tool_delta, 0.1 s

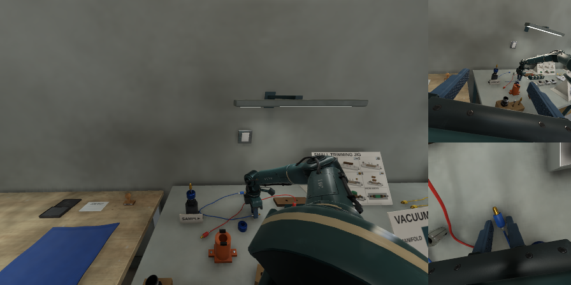R 205 572 576, 13 99 1, 6 0 -100, 25. L -344 192 44, 39 7 92, 92 3 -39, 110. Base. Head -51 18. Camera 592, 0 32 95, 100 0 0

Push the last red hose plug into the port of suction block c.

R500500500500500500501 L500500500 B500500500
